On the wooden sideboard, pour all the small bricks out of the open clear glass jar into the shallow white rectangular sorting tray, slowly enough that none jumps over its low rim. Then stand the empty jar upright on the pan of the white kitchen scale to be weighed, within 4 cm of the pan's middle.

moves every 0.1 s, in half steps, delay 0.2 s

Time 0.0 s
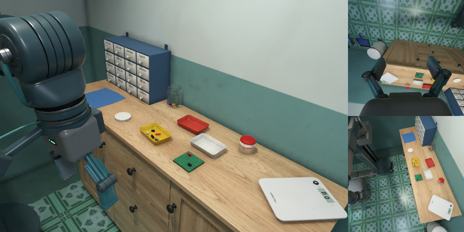C529 R471574328510599501421507561096e446522343

hold
R501502512
R503508528498498499500
R507514556495494496500
R510522584489486491500
R513528611482474487500
R516534635474458484500
R517536651471446482500
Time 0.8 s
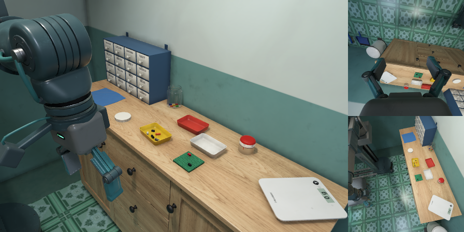C529 R472576335512599500420510559096e445524350

R517538657469436481500
R518538660470432484500
R517538661472430489500
R518540664476428496500
R517540666479428502500
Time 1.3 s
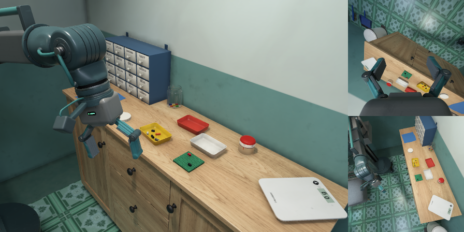C529 R475583363525596488407527525096e439532382

R517540666482426505500
R515540665486426507500
R515540665486426507500
R514540667486428507500
R514538667485428504500
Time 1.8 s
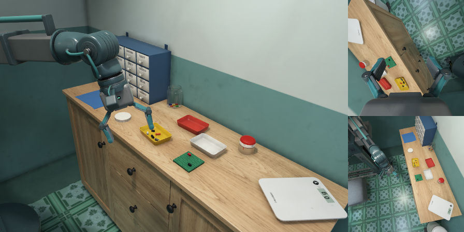C529 R479591395531594488407527474096e438540410

R514540667485426504500
R514540667485426504500
R514540667485426504500
R513540669486426502500
R514540667487426501500
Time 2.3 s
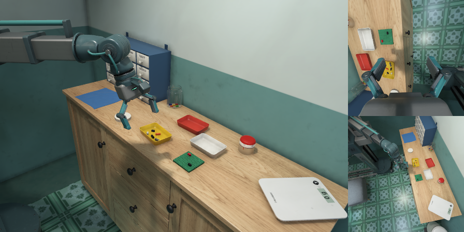C529 R482599427532594493431519430096e439547436

R514540667491426496500
R516538663499426488500
R515536661508428482500
R513534655516430474500
R515532652521432468500
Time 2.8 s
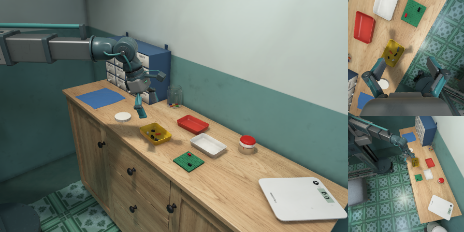C529 R485606460534594502473512404096e441554459

R515532650522432462500
R515532650522434457500
R515532650520438452500
R517532651517440448500
R518534649514444445500
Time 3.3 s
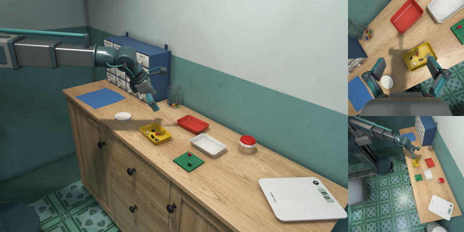C529 R489614493546582534528523407096e437567473

R520534650512448440500
R521536652511452437500
R524536649511460441500
R528538642512472450500
R529534616509482465500
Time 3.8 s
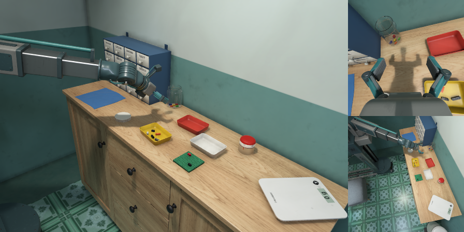C529 R492620520555561557564513424096e436581484

R525528586
R518520552502496490500
R512510527
R506504511
hold
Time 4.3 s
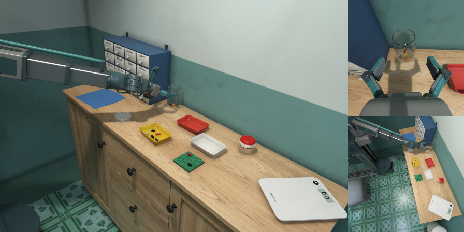C529 R497626541559545567575500434096e440594497

hold
R502500501
R507504510503500499500
R517510521
R532520541
R544528557
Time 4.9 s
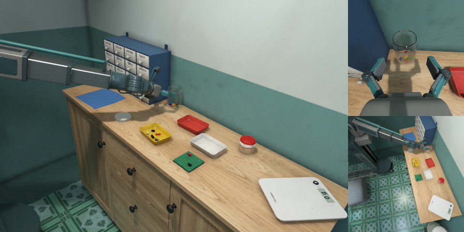C529 R498626543559544567575500434096e441595499

R548532564
R547532561
R540528551
R535522540
R524516529
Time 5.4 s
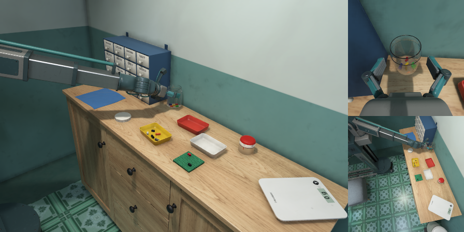C529 R505631553559543568575500434096e449600507

R517512521
hold
hold
hold
R502500501500500500460
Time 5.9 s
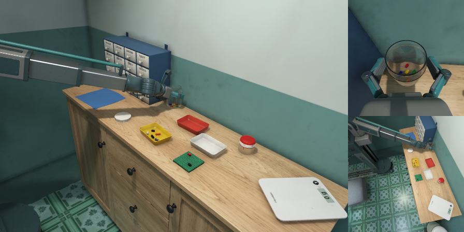C529 R510635559559543568575500434096e454604513

R502500501500500500460
R500500500500500500460
R500500500
R500500500500500500460
R500500500500500500460
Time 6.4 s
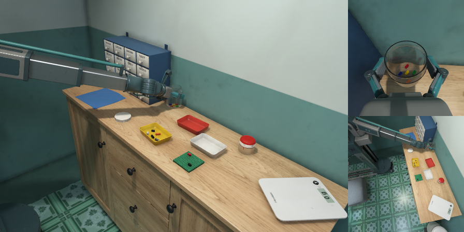C529 R511635559559543568575500434086e454604513

R500500500500500500490
R500500500500500500490
R500500500500500500490
R499492497
R495482496
R489462491
R484444486
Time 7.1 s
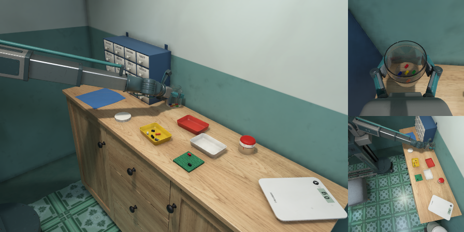C529 R511635559559543568575500434078e454604513

R483432484
R483428484
R488438488
R491454491
R495474496
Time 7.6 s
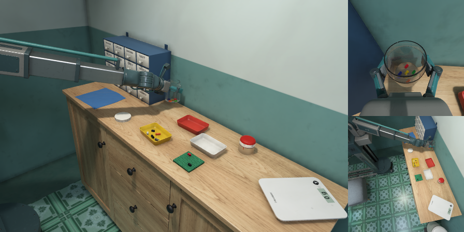C529 R508625557559543568575500434078e451595511

R498486499
hold
hold
hold
B500500499
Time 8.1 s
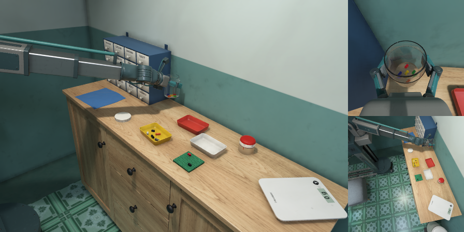C529 R507619556559543568575500434078e450590510

B500500491
B501500477
B502500460
B503500446
B503500436
B503500432
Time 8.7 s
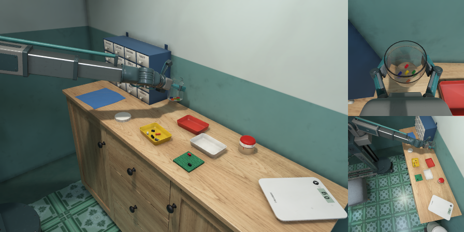C529 R513619542564543564571500429078e453590500

B503501431
B503501436
B502500445
B500500458
B500500473
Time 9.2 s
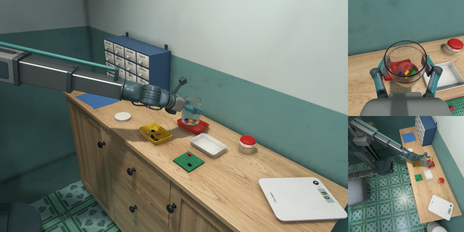C529 R529619485577543547552500414078e461590459

hold
hold
hold
hold
hold
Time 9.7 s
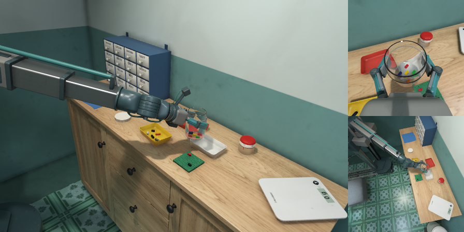C529 R531619465581543540544500410078e461590444

hold
R504494495495500498500
R512488488485502493500
R526482477471502487500
R537478466458504481500
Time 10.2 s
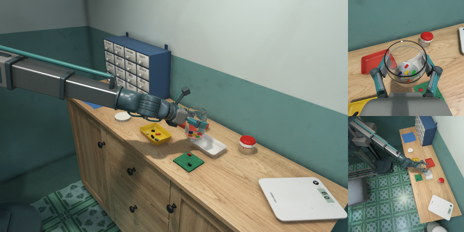C529 R531619465581543540544500410078e461589444

R546482457446504478500
R550488452439504479500
R550498452434504481500
R547508453433504483500
R544520456431506486500
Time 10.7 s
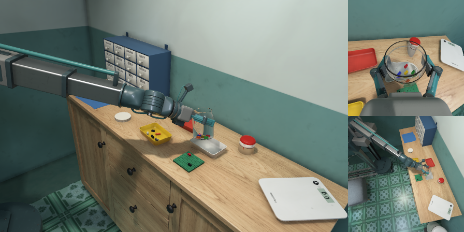C529 R538616458586543526541470414078e464587446

R541528459430506490500
R535532466433506494500
R528534471438504496500
R523536478441504500500
R517538481445504501500
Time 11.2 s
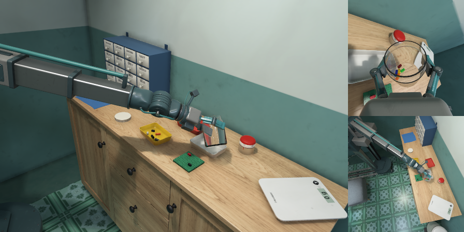C529 R547620450591542503534432436078e471591449

R514536484446504504500
R509532489452504504500
R507526494455502506500
R505518498460498506500
R504510502460492506500
